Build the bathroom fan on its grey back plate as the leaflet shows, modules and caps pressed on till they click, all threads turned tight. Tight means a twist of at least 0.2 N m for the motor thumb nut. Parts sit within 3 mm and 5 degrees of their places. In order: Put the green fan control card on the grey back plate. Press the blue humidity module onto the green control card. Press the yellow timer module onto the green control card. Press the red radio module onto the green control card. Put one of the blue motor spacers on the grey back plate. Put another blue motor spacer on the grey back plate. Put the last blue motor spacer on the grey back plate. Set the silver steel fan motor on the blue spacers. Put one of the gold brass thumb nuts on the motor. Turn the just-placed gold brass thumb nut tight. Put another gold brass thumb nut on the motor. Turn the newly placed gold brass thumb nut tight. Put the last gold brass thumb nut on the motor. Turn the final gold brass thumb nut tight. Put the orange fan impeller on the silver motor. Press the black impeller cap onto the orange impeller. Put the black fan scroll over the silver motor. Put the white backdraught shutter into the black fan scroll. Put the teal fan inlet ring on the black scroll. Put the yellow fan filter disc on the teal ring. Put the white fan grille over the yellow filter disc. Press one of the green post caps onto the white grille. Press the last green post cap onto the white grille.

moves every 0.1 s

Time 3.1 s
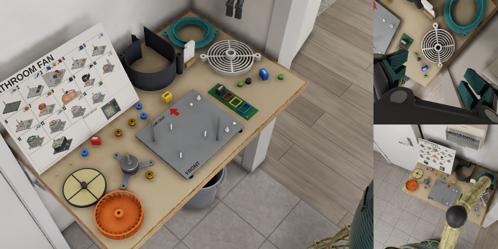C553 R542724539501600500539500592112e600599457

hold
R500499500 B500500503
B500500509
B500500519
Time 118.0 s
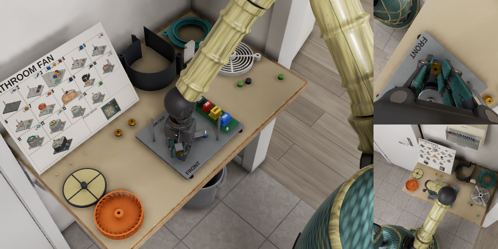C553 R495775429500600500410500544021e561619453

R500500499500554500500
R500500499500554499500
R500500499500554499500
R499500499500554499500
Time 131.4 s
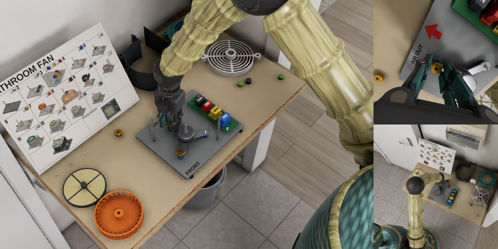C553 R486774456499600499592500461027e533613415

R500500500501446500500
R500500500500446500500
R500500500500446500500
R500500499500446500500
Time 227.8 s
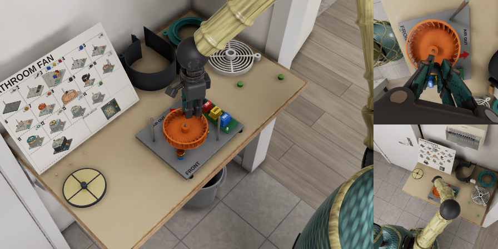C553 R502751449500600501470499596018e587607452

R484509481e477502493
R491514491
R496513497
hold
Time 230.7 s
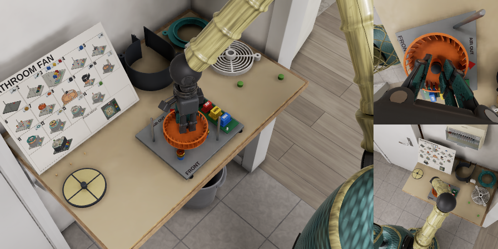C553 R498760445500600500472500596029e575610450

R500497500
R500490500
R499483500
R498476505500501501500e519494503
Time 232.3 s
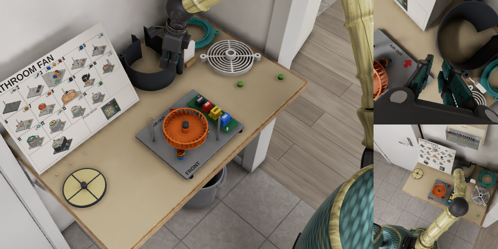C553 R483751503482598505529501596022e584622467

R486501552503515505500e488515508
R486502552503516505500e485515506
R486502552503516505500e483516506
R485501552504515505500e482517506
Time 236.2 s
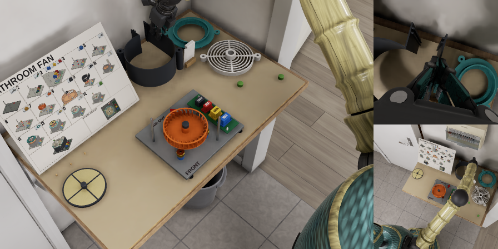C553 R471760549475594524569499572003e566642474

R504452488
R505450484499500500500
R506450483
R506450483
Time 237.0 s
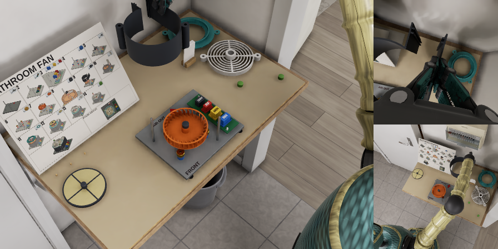C553 R477721534475594524569500572003e581616460

R515490463
R518499456
R519502451
R520502450
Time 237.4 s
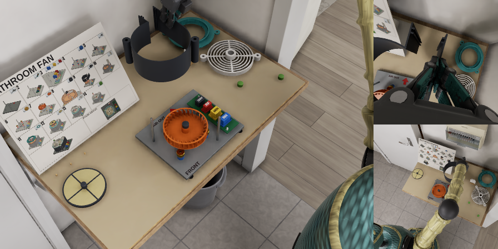C553 R485721515475594525569500572003e587604450

R520502451
R520503452
R520503452e511481474
R519503451e511482474
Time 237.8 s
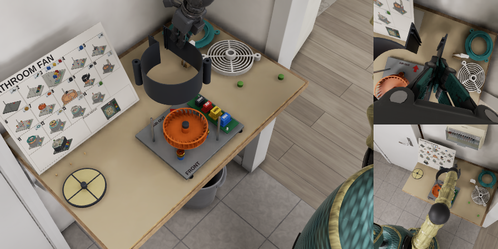C553 R494722494475594525569500572003e591594436

R520503451
R519503453
R516507460
R512512470
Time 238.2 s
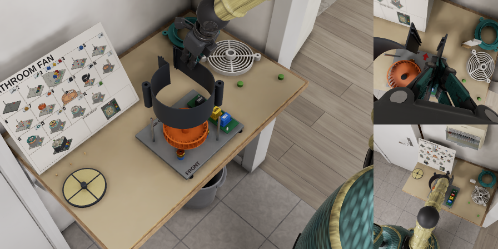C553 R502725475475594525569499572003e592587422

R507515483
R503515492
R501510497
hold
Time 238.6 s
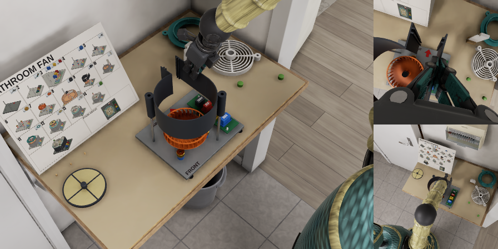C553 R503731472475594524569500572003e588586419

hold
hold
hold
R499502500499500500500
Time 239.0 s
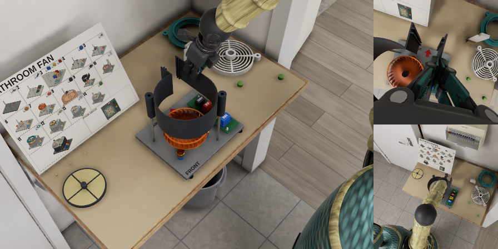C553 R503731472475594524569500572003e588587419

R499504499
R500505499498499501500
R500504500
R500504500
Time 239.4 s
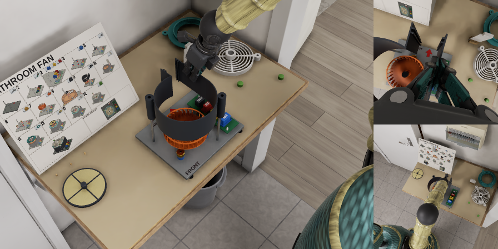C553 R503733472475594522568501573003e588588422

R499504499499500501500
R499504499
R500504500
R501504500
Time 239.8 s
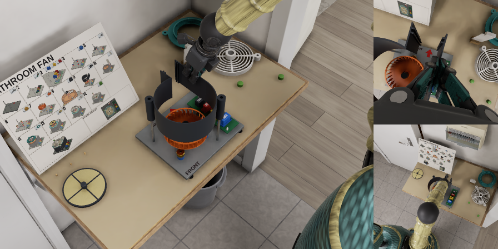C553 R503735472474594522568502573003e587588423

R500504499
R500504499
R500503499
hold
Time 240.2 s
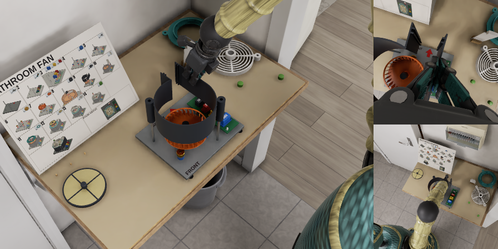C553 R503737472474594522568502573003e585589423

hold
hold
R500506499
R500515500
R500520500
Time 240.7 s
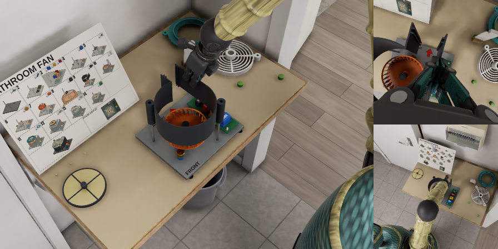C553 R503740472474594522568502573003e582590424

R500522499
R501522499
R501523499
R500523500
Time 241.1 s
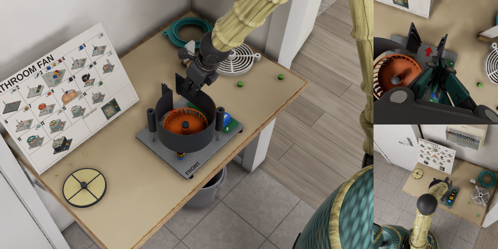C553 R503751472474594522568502573003e572594425

R500523500
R500522499
R500521499
R500519500
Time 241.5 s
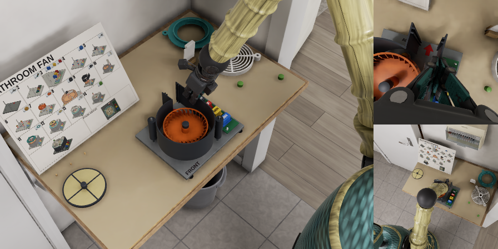C553 R503761472474594522568502573003e562599426

R500515500
R501507499
hold
R500499499
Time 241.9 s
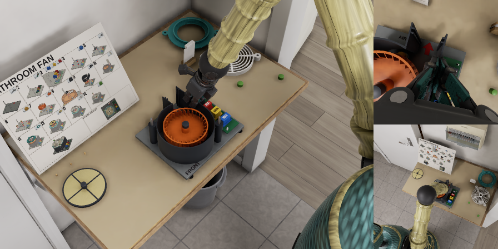C553 R503765472474594522568502573003e558602427

hold
R500499500500500500510
R500499500500500500508
R500498499
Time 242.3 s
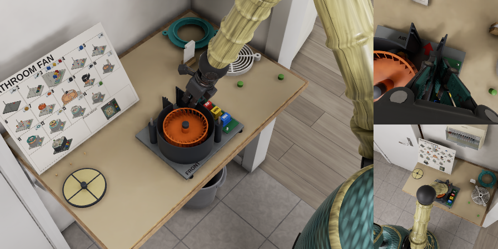C553 R503765472474594522568502573014e557602426

hold
R500497500
R500490500
R500481499
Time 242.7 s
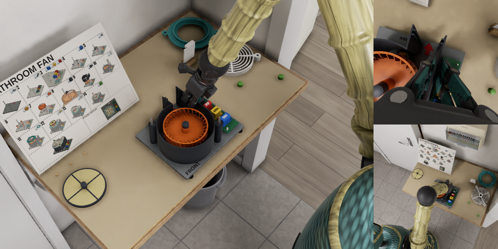C553 R503763472474594522568502573014e560600426

R500471500500499500500
R500464504500497499516
R500470515499489498500
R499482526497481496500e557511554
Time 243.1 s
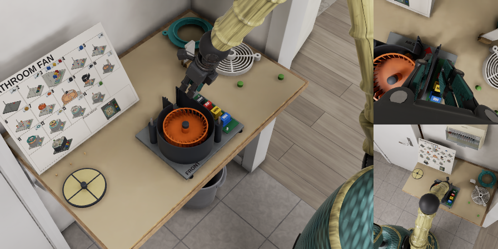C553 R503749474474594520562501578030e577595431

R499494537497475495500e550524561
R498500542497472494500e538531557
R497500542498469493500e531536554
R498499545499467493500e528541553
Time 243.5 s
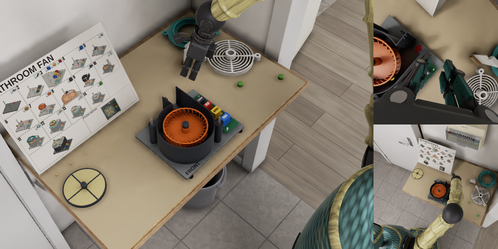C553 R502748492478597505525501597030e595608456

R499500549500465493500e522545550
R499501553501463492500
R498501554502462492500
R498500553504461493500
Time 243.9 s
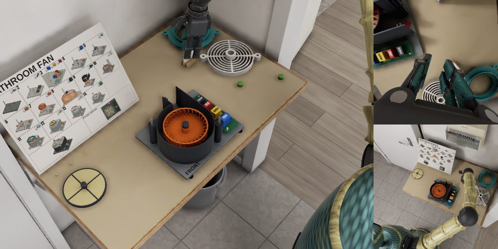C553 R502748515490599495470501595030e602628476

R498501549505464494500
R498505541505470495500
R498510530504477496500
R498514517503487498500
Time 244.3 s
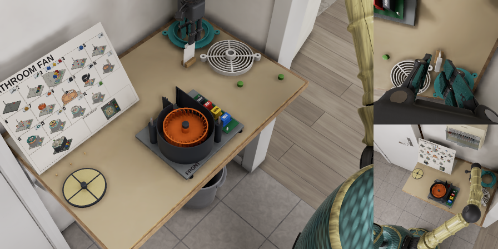C553 R502751534500600498431501572030e597640483

R499514506502494499500
R499507500502498500500
hold
hold
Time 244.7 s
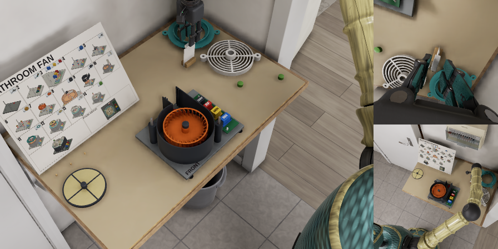C553 R501755536500600500427500568030e595642483

hold
hold
R499505499500501501500
R498511498500502501500
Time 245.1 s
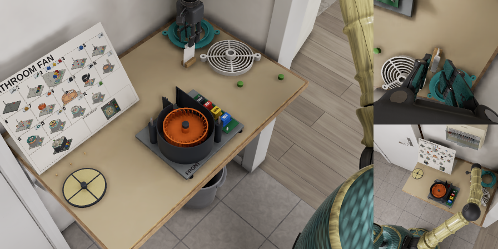C553 R501756536500600500428500569030e594642483

R499513498
R499512499
R499507501
R498502502
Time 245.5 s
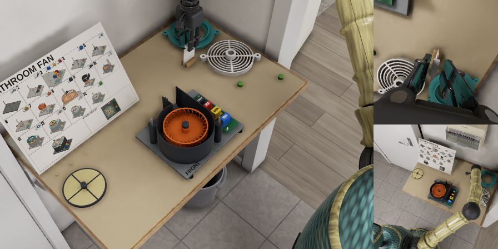C553 R500761536500600500428500570030e593644484

R498499501
hold
hold
R500499499500500500470
hold
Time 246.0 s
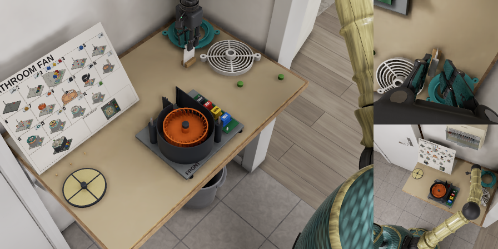C553 R500761536500600500428500570027e592644484

hold
hold
R500495499
R500488499e505498500
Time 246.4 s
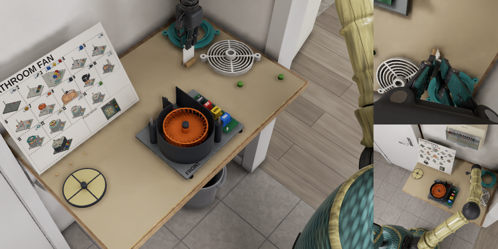C553 R500760536500600500428500570013e592644484

R499478497
R499468494
R497466484
R494470470
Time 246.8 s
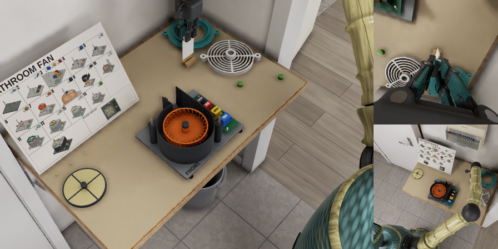C553 R499748533499600500428499570013e596638482

R492475460
R490477455e503478486
R490478452
R490479451
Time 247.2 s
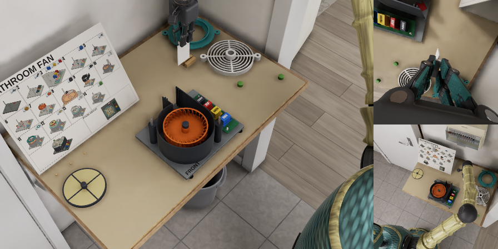C553 R495738514499600501428499570013e597628475

R490479451
R489479452
R489480452e498482483
R490483452
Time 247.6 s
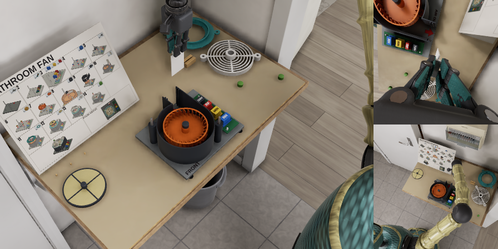C553 R491729493499600501428499570013e596618466

R491490456
R492499463
R494508474
R497514487
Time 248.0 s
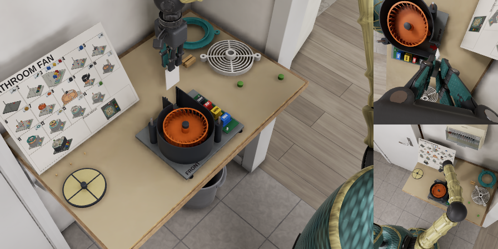C553 R487728477500600501428499570013e592612460

R499513495
R500506499
hold
hold
